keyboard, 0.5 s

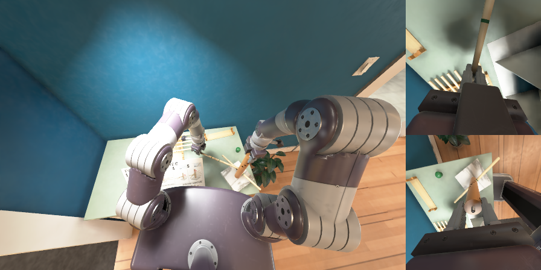R 229 608 292, 1 100 1, 15 1 -99, 37. L -28 795 414, 0 100 -1, -42 -1 -91, 11. Base. Camera 933, 0 82 57, 100 0 0

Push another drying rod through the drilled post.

R> x37 L> d6 f1 s3 x11
